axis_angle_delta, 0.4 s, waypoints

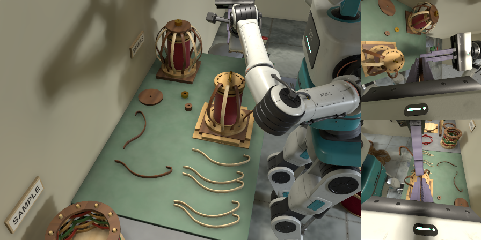R 382 -69 327, 0 70 -71, 99 -11 -11, 5. L 378 -37 346, 6 -72 -69, 0 -69 72, 11. Base. Camera 412 1019 958, 10 -73 -68, -99 -13 -1

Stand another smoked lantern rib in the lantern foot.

right position: 0.0 0.1 -0.1; gripper: 2.4
left position: -0.1 0.0 0.1; rotation: 0.99 0.09 -0.13 0.1; gripper: 0.0
base: 0.0 0.0 0.0
